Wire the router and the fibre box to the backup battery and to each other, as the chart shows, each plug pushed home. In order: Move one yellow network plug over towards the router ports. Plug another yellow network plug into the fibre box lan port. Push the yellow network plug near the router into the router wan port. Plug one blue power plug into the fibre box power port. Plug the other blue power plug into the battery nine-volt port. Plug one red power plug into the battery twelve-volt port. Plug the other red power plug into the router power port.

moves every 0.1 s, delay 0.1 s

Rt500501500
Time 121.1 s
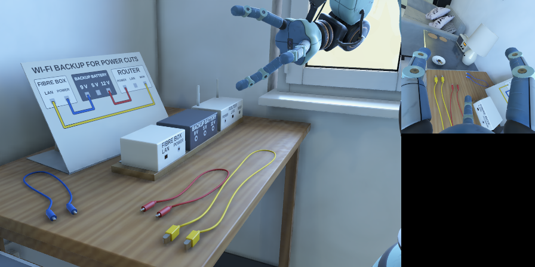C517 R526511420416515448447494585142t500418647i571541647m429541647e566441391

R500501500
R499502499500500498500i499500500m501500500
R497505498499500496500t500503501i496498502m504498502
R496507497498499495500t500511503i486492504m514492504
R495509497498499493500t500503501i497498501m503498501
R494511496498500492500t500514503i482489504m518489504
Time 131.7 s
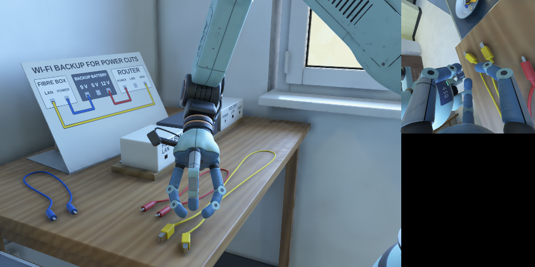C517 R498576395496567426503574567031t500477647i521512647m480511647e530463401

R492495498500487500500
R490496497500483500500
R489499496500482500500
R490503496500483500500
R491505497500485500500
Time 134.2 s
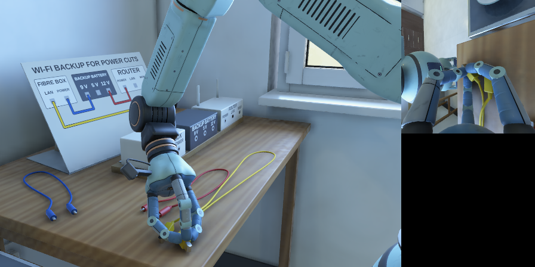C517 R494585385528567431475574562007t500491642i513496642m490505643e516472396

R500503501
hold
R500504500
hold
hold
R501502500
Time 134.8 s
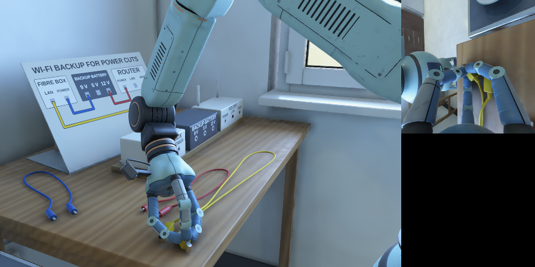C517 R494585385528567431475574562007t500490643i513495642m490504643e516473396

R501501500
R500500500
R500498500
R500497500
R500497500
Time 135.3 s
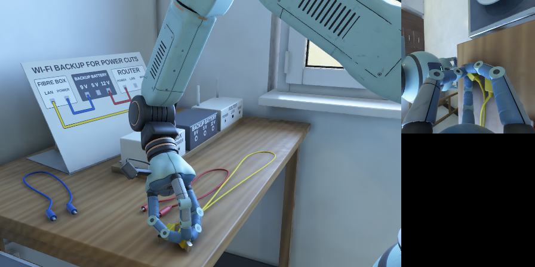C517 R494584385528567431475574562007t500491643i513496642m491506643e516472396

R500495500t500510494i476499487m519489487
R500493501
R500492501
R500493500
R500496500
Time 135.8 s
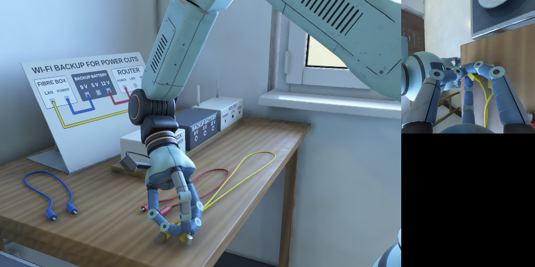C517 R494581385528567431475574562007t500491643i513496642m491507643e518470395

Ri475500486m518488487
hold
hold
hold
R500496500t500514491i470497480m524485481
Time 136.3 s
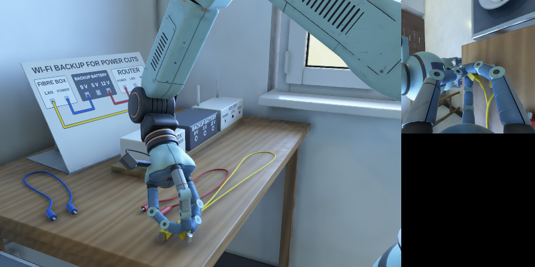C517 R494580385528567431475574562007t500491643i513496642m491507643e518470395

R501491502500501501500t501515490i468496478m525484479
R503485509502503503500
R505480516503506505500
R509478526505509507500t501515490m524484480
R512477536507511509500t501515490
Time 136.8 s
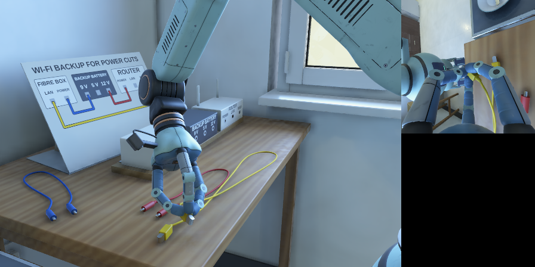C517 R496573390519571432475570567007t500491642i513495642m492506643e523464394

R514481542507512510500
R515486547508513511500t501515490i467497477
R516491548509513511500
R516494549510513510500
R517497550509513510500
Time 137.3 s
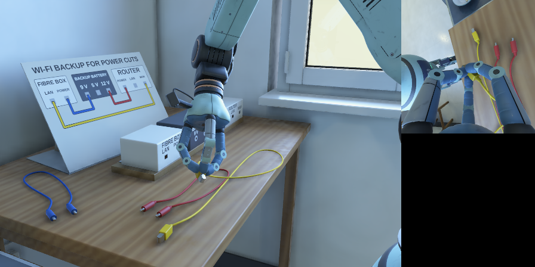C517 R503565415488581443481555581006t500491642i513495642m492506643e539454397

R517499550509512510500
R517500550510512509500
R516501549510512509500
R516503549509512510500
R517503549509512510500
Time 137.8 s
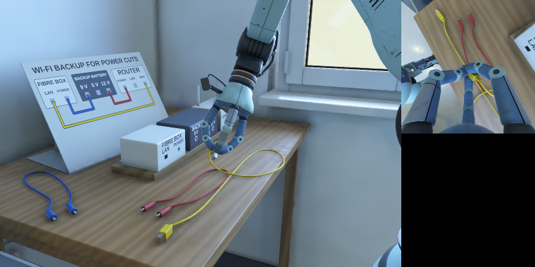C517 R511565443462585463493537592006t500491642i513495642m492506643e549453403

R517503550510513509500t501515491i466498477m523483481
R516503548510513509500
R515503548510512510500
R516504550510513510500t501514490i466498476m523483480
R516504549510513509500t501514490
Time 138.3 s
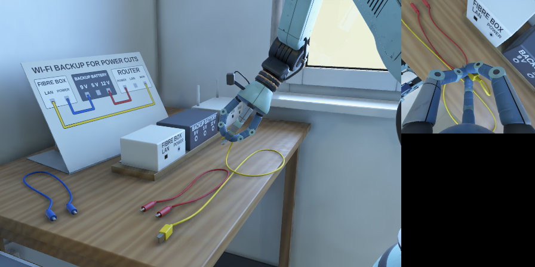C517 R520566471441580489510521597006t500491643i513495642m491506643e558457413

R515503549511513509500t501514491
R515502549511514509500t501514491
R515502549510514509500t501514491
R515501549510513509500t501514491
R516501550510513510500t501514491
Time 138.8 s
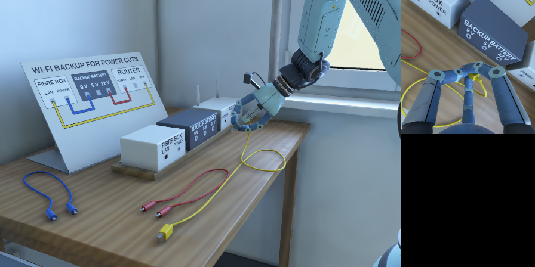C517 R528567500429568519532506595006t500491643i513495642m491506643e565464423

R516501548510514510500t501514491i465499476
R517501548511514509500t501514491m523482481
R517500549511513509500t501514491
R517500549511514509500t502514491i465499475
R517501549511514509500t502514491
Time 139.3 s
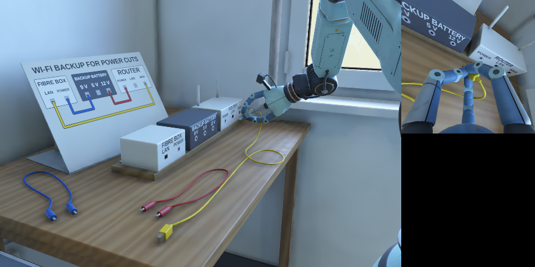C517 R538566527427549548553497585006t500491643i513495642m491506643e572476433

R516502549511514510500t502514491
R515504549512515510500t502514491
R514506548512515510500t502514491
R508510544511515510500t502514491
R502512538510513509500t502514491
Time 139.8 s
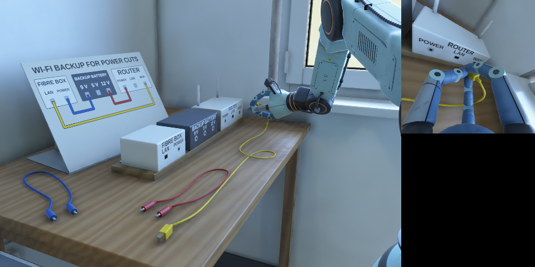C517 R548567555437524574574493566006t500491643i512495642m491506643e576494442

R496512529508510507500t502514491
R492511520505507505500t502514491
R490507511503504503500t500518488i470495480m527484479
R491504505
R494502501t500516490i472496483m524485482
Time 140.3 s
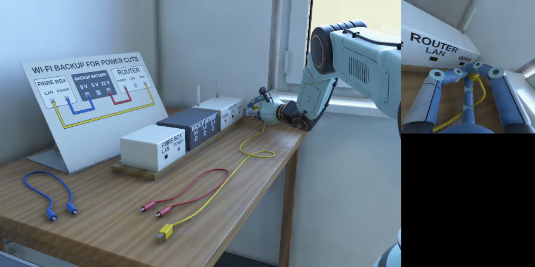C517 R547572567446511583583494555006t500492643i513495642m492507643e574511447

R497501500t500511494i477500489m517487488
hold
Rm516486488
hold
R502498499
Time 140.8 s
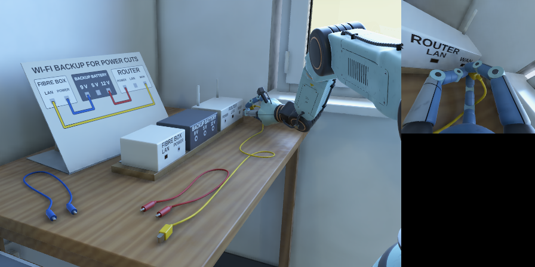C517 R546572568446511583583494555006t500492643i513494642m494508643e573512447

R505496498499501501500
R507493498497502503500
R509491498494503505500
R509491499489505508500
R508493500485506511500
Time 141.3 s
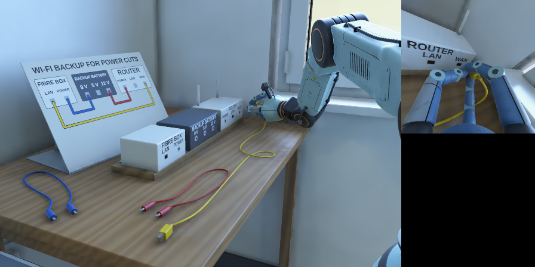C517 R549569567448514584585503552007t500492643i513494642m494508643e574508446

R506495500483507513500t500513492i475499487m518485486
R504498500481508514500t500512493i476500489m517486488
R502500500480509515500t500513492i475500487m518485486
R502502499481510515500t500516490i472498484m521483483
R503503498482510515500t500518488i470497481m523481480
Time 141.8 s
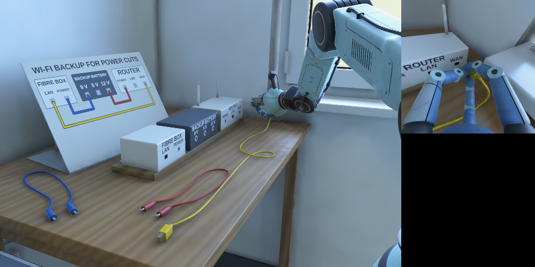C517 R552568566455531584585544529006t500492643i513493642m495509643e573498444

R504503498482511516500t500519487i468497479m524480478
R505504499483512516500t500515489i472501484m521477478
R506504499484513516500t500504499i480503491m512483488
R508503499485513517500t500504499i480503490
R507503499489511514500t500487509i506515508m486499507
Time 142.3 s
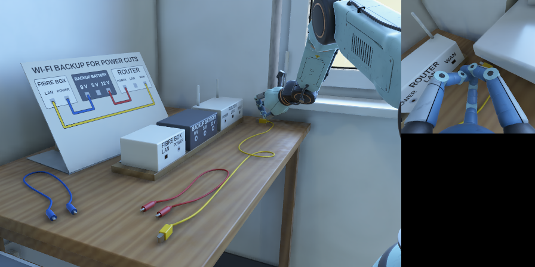C517 R554571566461543581571570497002t500503637i506489640m505510640e572496443

R503502500495506507500
hold
R500500500
R500500500i498505500m497497501
hold
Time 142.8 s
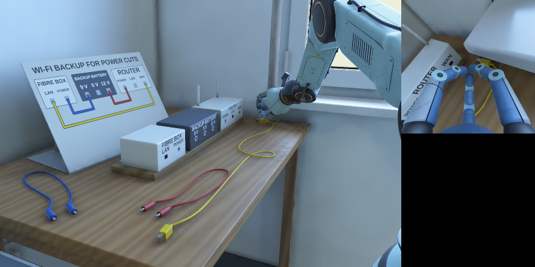C517 R556571566463545581563576486007t500490646i511503647m492508646e572495443

Rt500501500i498501500m500497500
R501500500498501501500t500500501m501499500
R502500499496503502500t500498500i500501500m499500500
R503500498494505503500t500498500i501501500
R503501496491507504500t500497500i502501500m498501500
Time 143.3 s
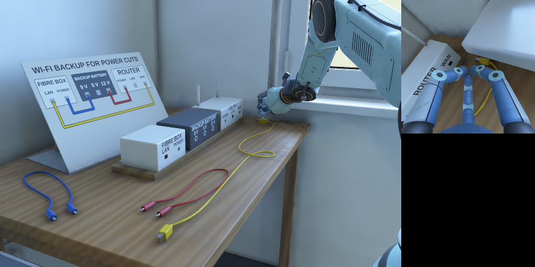C517 R556571565465548580561577481006t500489646i510506647m490505646e572495442

R505500494488509505500t500497500i502501500m498502500
R506499493487511506500i502501500m498502500
R505499490487512507500t500497500i503502500m497502500
R502499486487512507500
R501500484487512506500t500496500i504502500m496502500
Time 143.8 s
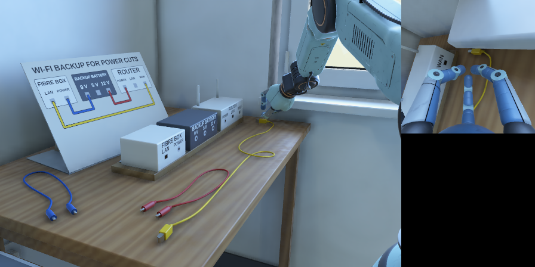C517 R559572561472562574546576454014t500485646i513508647m487508646e571490440

R500502483488512506500
R500506484488511506500t500496500i504502500m496502500
R501510486489510505500
R501514490491508503500t500498500
R500517494494506502500
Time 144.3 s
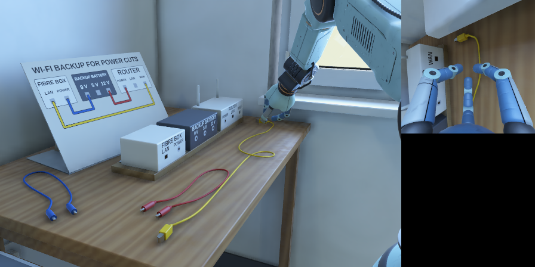C517 R560575552480574564527567431024t500480646i517510646m483510646e569485438

R499518497496504502500
R499515500
R500511500
R500506500
R500502500
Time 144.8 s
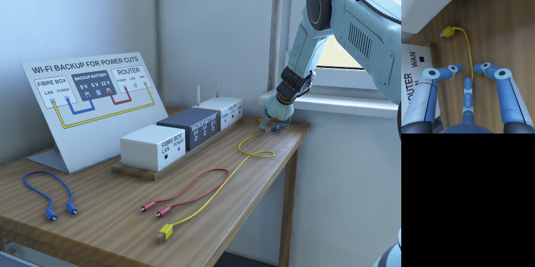C517 R560583551481577561522564427025t500479646i518510647m482510646e568489439

hold
R500501501m499501501
Rt500504500i496498500m503498501
R500501500
Rt500504500i496498500m504498500
Rt500504500i496497500m505498500
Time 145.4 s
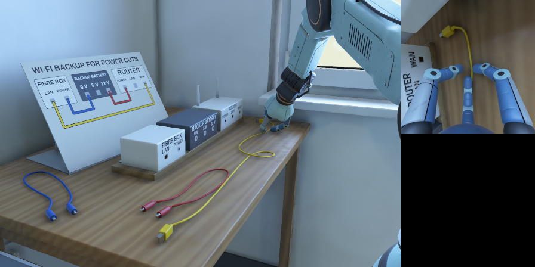C517 R559583551481577561522564427020t500482646i515509647m484508647e568489440

Rt500504500i496497500m505498500
Rt500504500i496497500m505498500
Rt500504501i495497500m505497500
Rt500504501i495498500m505497500
Rt500505500i495497500m505497500
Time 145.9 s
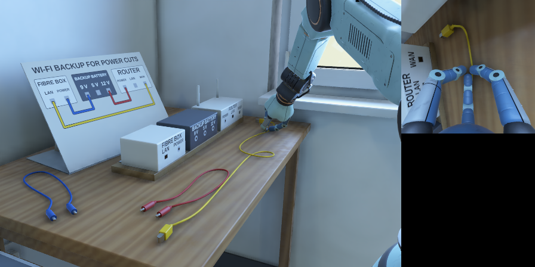C517 R560584551481577561522564427007t500488647i510505647m490505647e568489440

Rt500506499i495497499m506497499
R500501500t500506499i495497499m506497499
Rt500506499i494497499m507496499
R500501500t500507499i493496499
R500502500t500504498i496498498m505497497
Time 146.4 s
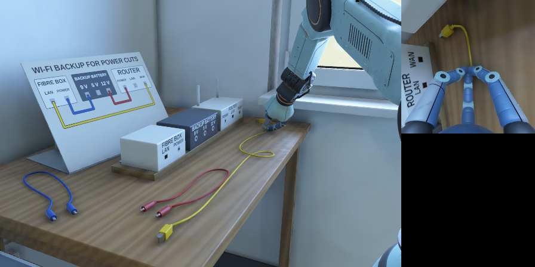C517 R560584551481577561522564427000t500492648i506503648m494504649e568489440

Rt500509495i490495494m511494493
R499503501t500514493i485492491m517491490
Rt500517491i481490488m520489487
hold
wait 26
R499503498
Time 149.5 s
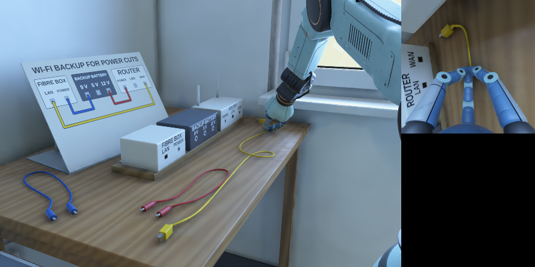C517 R560584551481577561522564427000t500493648i506503648m495503649e568489440

R499503494
R498503487
R498503480
R497503475
R496503473
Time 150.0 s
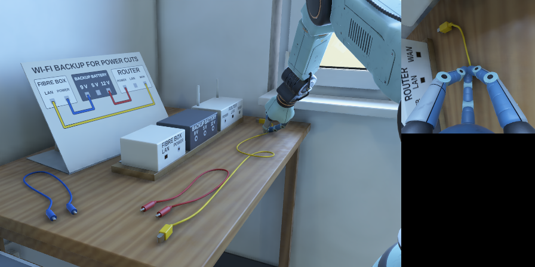C517 R559584547481576562522565427000t500493648i506502648m495503649e567485438

R496503472
R497503472
R497503472
R497503473
R498503478
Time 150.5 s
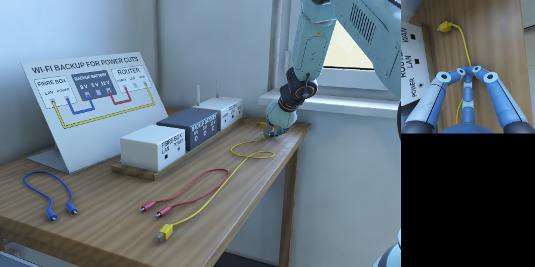C517 R557584533481576562522565427000t500493648i506502648m495503649e565476432

R498503485
R499503492
hold
hold
hold
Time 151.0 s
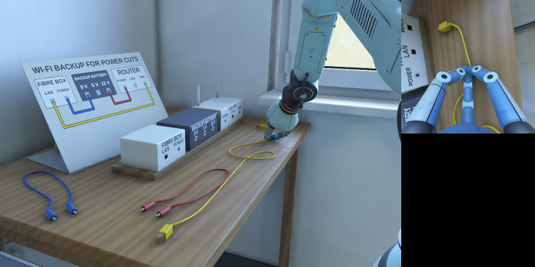C517 R557584526481576562522565427000t500493648i506502648m495502649e564472429

hold
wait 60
R500503494
R500503489
R501503482
R501503477
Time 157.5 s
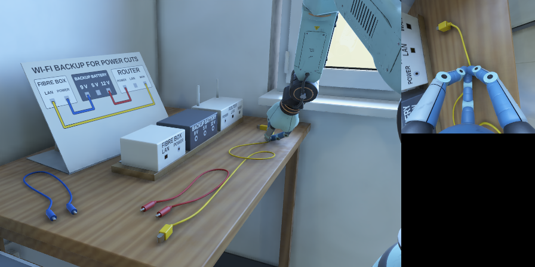C517 R557584524481576562522565427000t500493648i506501648m495502649e563471428

R502503474
R502503473
R502503473
R502503475
R501503480
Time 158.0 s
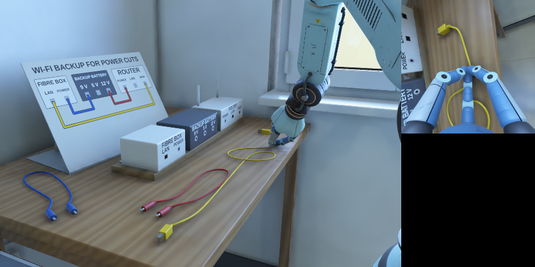C517 R558584512481576563522565428000t500493648i506501648m495502649e563466423

R500503486t500514493i484493491m516491490
R500502491t500516492i482492489m518490488
Rm519490488
R500501499t500511494i487495492m513493491
R500499500t500505496i495499496m505498495
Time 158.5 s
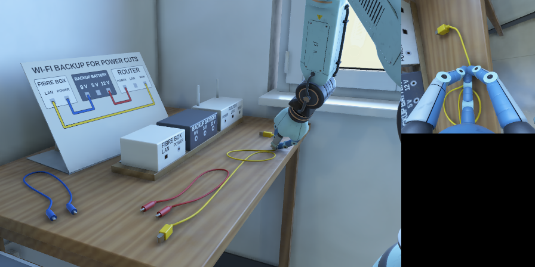C517 R558584506481576562522565427000t500492649i506501648m495502649e562463421

R500496501499500500500t500494498i506506499m493505498
R500493502t500499498i501502498m498502498
R500490504t500491499i508506499m491505499
R501489504t500495500i505503500m495503500
R501488504t500491500i509505500m492505500
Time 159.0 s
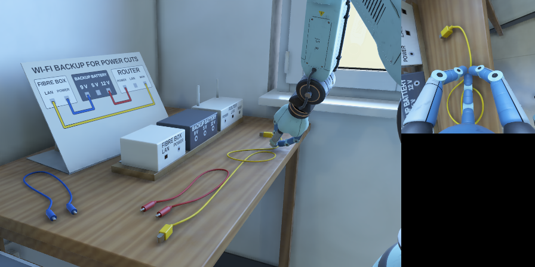C517 R558581506481576562522564427006t500489646i509505646m491505647e563462420

R501489504t500495500i505503500m495503500
R500491504t500494500i505503500m495503500
R500494503t500497500
hold
hold
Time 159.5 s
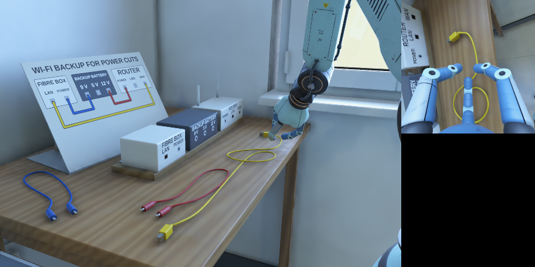C517 R558576508481577561522564427027t500478646i518511646m482511646e563459417

R500500500i501500500
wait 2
R498498498501497499500
R496496496502493499500
R493494492504488499500
R490492488506483499500
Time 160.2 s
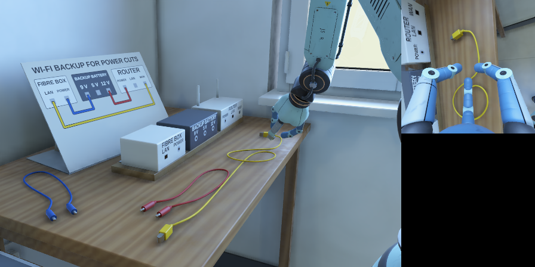C517 R557575507477575562528566430028t500478646i519511646m481511647e563459417

R487492482508479498500
R485494477510476497500
R484496475511475497500
R483498474511475497500
R483499473512476497500
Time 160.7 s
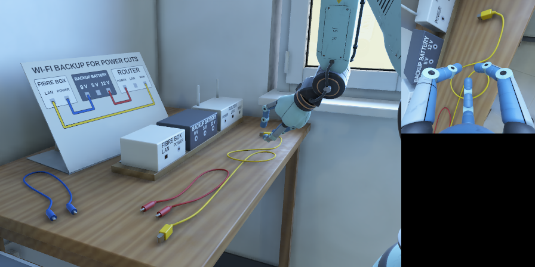C517 R549571496456566560556573461028t500478646i519511646m481511647e565456414

R483499473513476498500
R482499472514476498500
R482499472514477497500m499500500
R481498472515477497500
R480498472515476498500
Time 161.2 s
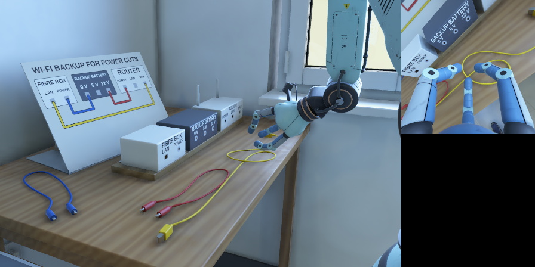C517 R538570481435555552568573508028t500478646i519511646m481511647e566456414

R480498472515476498500
R481498472514476498500
R480499471514476498500
R479499471514476498500
R480499471513476499500
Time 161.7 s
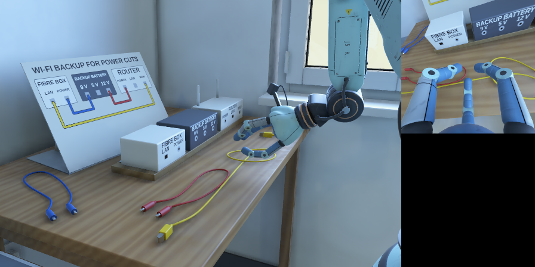C517 R527568464418547534557560556028t500478646i519511646m481511647e566457416

R481499471513476499500
R482499472513476499500
R481499470513476499500
R482500471513476499500
R483500471514476499500
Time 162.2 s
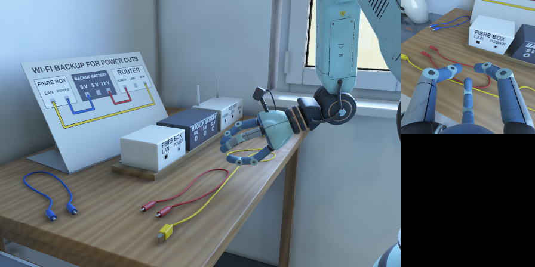C517 R516567447410544506526539588028t500478646i519511646m481511647e562458416

R484500471514476499500
R484500471514477500500t500499500
R484500470514477500500
R485501471514477500500
R486501470515477501500
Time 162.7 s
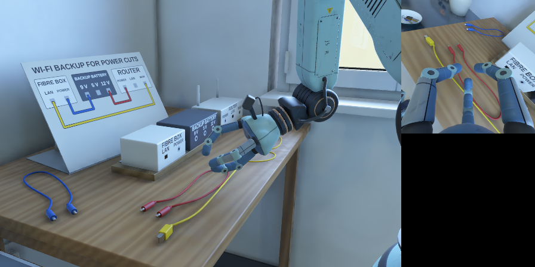C517 R507568430414547480484513598029t500477646i519511646m481511647e556457413

R486502470515477502500
R485502470515478503500
R485503470515477503500
R486504471515477503500
R487505471515477503500
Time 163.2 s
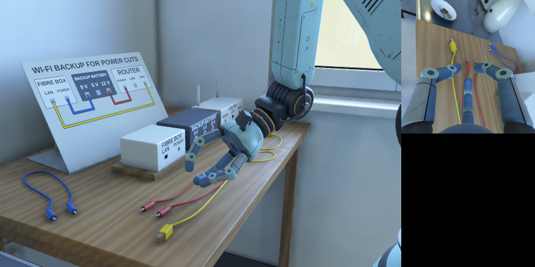C517 R499569413425553459444484581029t500477647i519511646m481511647e548456407

R488507473514478502500
R489509475514478501500
R490510479512479500500
R492509484510482500500
R495507490508488500500
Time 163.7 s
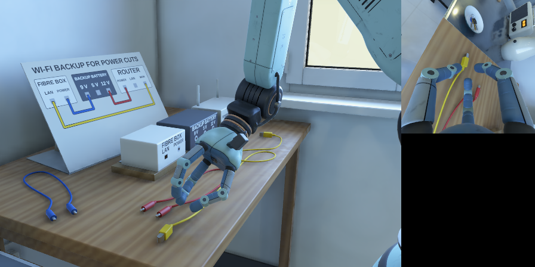C517 R494574399443563447418465546029t500477647i519511646m481511647e541455400

R497504494505492499500
hold
R499501500501499500500
hold
hold
